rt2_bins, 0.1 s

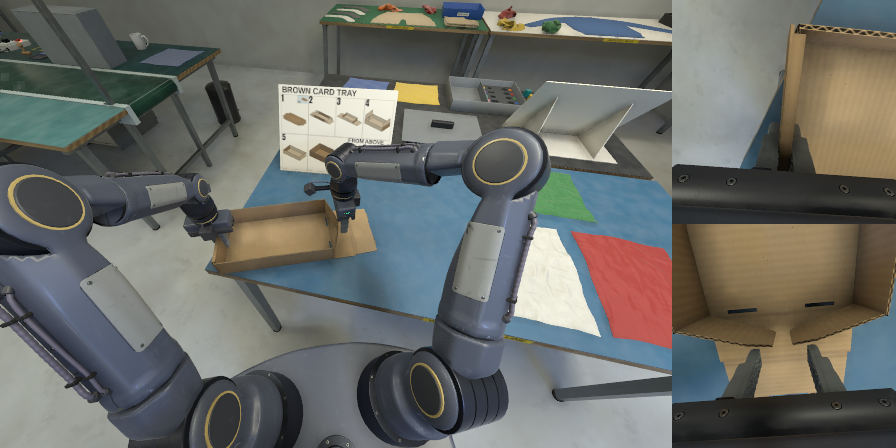R 500 -86 58, 2 0 -100, 100 4 2, 50. L 490 274 24, 1 -1 -100, 3 -100 1, 9. Base. Camera 48 -9 625, 62 -8 -78, -13 -99 0

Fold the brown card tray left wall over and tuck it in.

0 128 128 120 128 128 128 140 128 128 128 128 128 128 245 128 128 128
